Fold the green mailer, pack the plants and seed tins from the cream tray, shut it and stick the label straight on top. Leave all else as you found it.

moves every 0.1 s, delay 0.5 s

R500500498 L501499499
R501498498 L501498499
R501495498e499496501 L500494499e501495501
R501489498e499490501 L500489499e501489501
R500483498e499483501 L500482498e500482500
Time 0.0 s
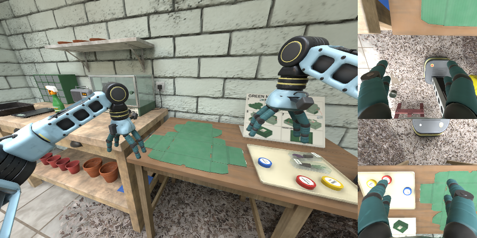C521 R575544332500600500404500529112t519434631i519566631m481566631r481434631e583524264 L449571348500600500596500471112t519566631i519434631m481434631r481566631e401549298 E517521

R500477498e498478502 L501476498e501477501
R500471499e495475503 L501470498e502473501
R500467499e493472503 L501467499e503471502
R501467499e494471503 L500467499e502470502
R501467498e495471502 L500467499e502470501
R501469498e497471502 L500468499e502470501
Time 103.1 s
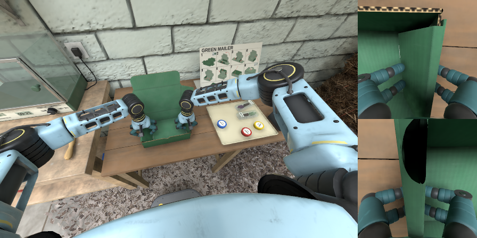C554 R510649344499600500403500477003t519489607i519508606m481508607r481489606e569553317 L455643330501600500403501476042t518530616i519472616m481471616r481528616e403572277 E488554

L494500499t500498498i500503498m500503498r500498498
L495499500t500497498i500505497m500505497r500497497
L497499500t500497498i500506497m500506497r500496497
Lt500496498i500506496m500507496r500495497
Lt500496497i500508495m500508494r500495496
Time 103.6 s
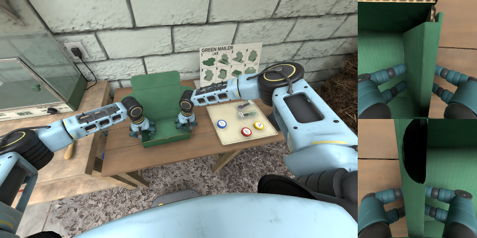C554 R510649344499600500403500477003t519489607i519508606m481508607r481489606e569553317 L453645330501600500403501476037t519527613i519474613m481473614r481525613e402572276 E488554

Lt500496496i500508494m500508494r500495496
Lt500493495i500511492m500511492r500492494
Lt500493496i500512493m500512493r500492495
Lm500512493
Lt500496498i500510494
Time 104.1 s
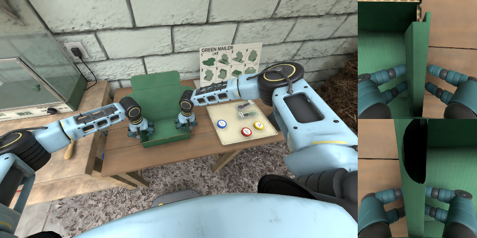C554 R510649344499600500403500477003t519489607i519508606m481508607r481489606e569553316 L452645329500600500403500476030t518522610i519477611m481476612r481520610e401572275 E488554

L497499500r500497498
Li500508495m500508495r500497499
Lt500498498i500508495m500508495r500497499
Lt500498498m500508495r500497499
Li500508494m500508494r500496498
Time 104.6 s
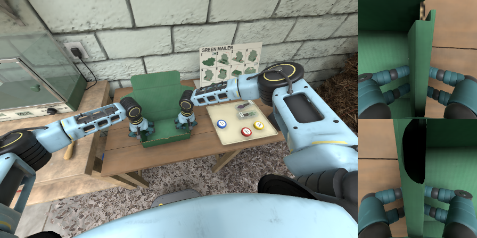C554 R510649343499600500403499477003t519489607i519508606m481508607r481489606e569553316 L452645329500600500403500476016t518515606i519483607m481483607r481513604e401572275 E488554

Lt500493497i500511494m500511493r500492497
Lt500493496i500511494m500511493r500492497
Lt500493496i500510495m500510494r500492497
Lt500496497i500510493r500492495
Lt500496497i500511492m500511492r500491494
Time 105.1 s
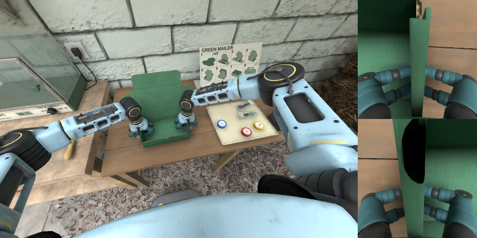C554 R510649344499600500403499477003t519489607i519508606m481508607r481489606e569553316 L452645329500600500403500476011t518514606i519487606m481487606r481511603e401572275 E488554

Lt500495497
Li500511491m500512491r500490493
Li500512491
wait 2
L499504500t500497498i500508494m500509494r500493496
L499508500t500499500i500506496m500506496r500495498
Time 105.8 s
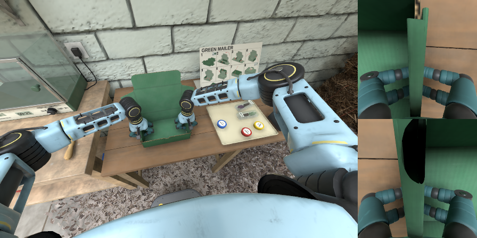C554 R510649344499600500403499477003t519489607i519508606m481508607r481489606e569553316 L452645329500600500403500476004t518510606i519490606m481489606r481509604e401572275 E488554

L500511500t500500501i500504497m500504497r500497499
L500512501t500501500i500503498m500503497r500498499
L500514500t500501501i500502499m500502499r500499500
L500515500i500501500m500501500r500499501
L500513500t500501501i500500501m500500501r500499501
L500511500r500499500
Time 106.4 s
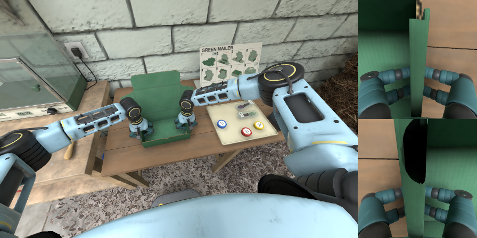C554 R510649344499600500403499477003t519489607i519508606m481508607r481489606e569553317 L452646330500600500403500476004t518510606i519490606m481489606r481509605e401573275 E488554

L500511500i500500501m500500501
Lr500500501
hold
hold
hold
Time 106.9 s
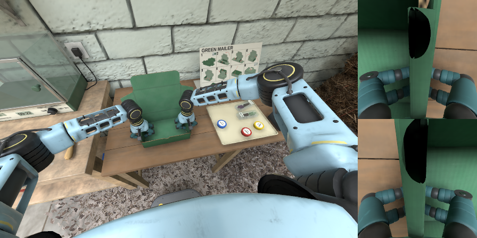C554 R510649344500600500403500477003t519489607i519508606m481508607r481489606e569553317 L452649330501600501403501476007t518512608i519489606m481489606r481511606e402574276 E488554

hold
hold
R501504500 L501504500t500497498i500504498m500504498r500496498
R499500500500499499500t500506496i500491493m500490493r500510493 L502500500i500505497m500505497r500495497
R498499500t500502499i500497498m500496498r500504498 L502499500t500499499i500501499m500502499r500498499
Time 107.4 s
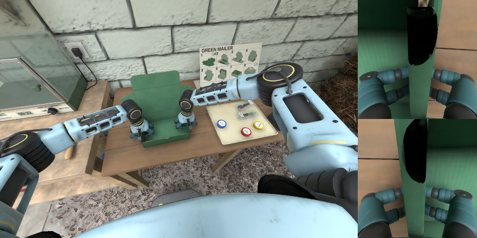C554 R510649344500600500403500478003t519489607i519508606m481508607r481489606e569553317 L452649330501600501403501476007t518513608i519489606m481488607r481512607e402574276 E488554

R498499500500499500500t500499500i500501500m500501500r500499500 Lt500502500i500498500m500498500r500502500
Rt500497500i500503500m500503500r500497500 L501499500t500504500i500495500m500495500r500504500
Rt500495499i500505499m500505499r500496499 Lt500505500i500495500m500494500r500505500
Rt500494500i500509500m500509500r500494500
Rt500494501i500509502m500509501r500493501 L501500499i500496501m500497501
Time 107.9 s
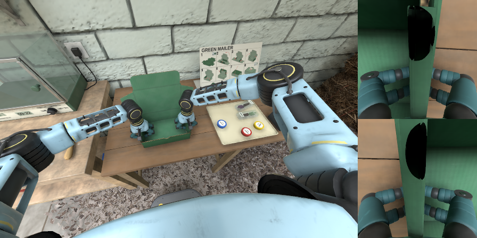C554 R510648343500600500403500477004t519489607i519509607m481509607r481489607e569552316 L452648330500600500403501476006t518512607i519490606m481490606r481511607e402574275 E488554

Rt500497502i500506503m500506502r500496502 Lt500501501i500497502m500497502r500502501
R501498499i500502502 L501497499t500501501i500497502r500502501
R501482499r500500501 L501481499r500502502
R500463499 L500463499t500501501i500498501e495483503
R500447499 L500448499m500499501e492475503
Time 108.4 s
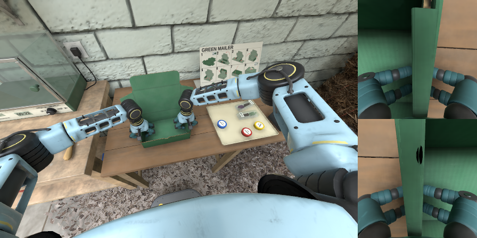C554 R509648343499600500403500476019t519482608i519517607m481516607r481482607e569552316 L452648329501600500403501476017t518518608i519485606m481484607r481517607e402574274 E488554

R500444498t500505500i500495500m500495500r500505500 L501444499t500495501i500504501m500504501r500495501e493475503
R498457498 L503457499t500495500r500495500
R495474498t500505500i500495500m500495500r500505500 L505474500t500495500m500505500r500495500
Rt500505500i500495500m500495500r500505500 Lt500495500i500505500m500505500r500495500
Rt500505500i500495500m500495500r500505500 L503496500t500495500i500505500m500505500r500495500
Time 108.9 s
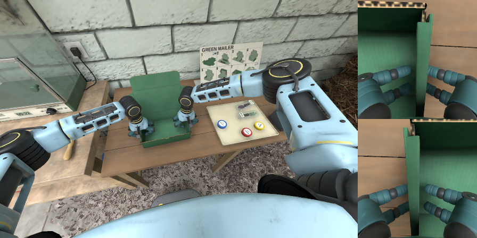C554 R510639343500600500403500477022t519481609i519519609m481519609r481481609e572548315 L453639329501600500403501476021t518519609i519482608m481482608r481519609e400570274 E488554

Rt500505500i500495500m500495500r500505500 Lt500495500i500505500m500505500r500495500
Rt500505500i500495500m500495500r500505500 Lt500495500i500505500m500505500r500495500
Rt500505500i500495500m500495500r500505500 Lt500495500i500505500m500505500r500495500
Rt500505500i500495500m500495500r500505500 Lt500496500i500505500m500505500r500495500
Rt500502500i500498500m500498500r500503500 Lt500498499i500502499m500502499r500498499
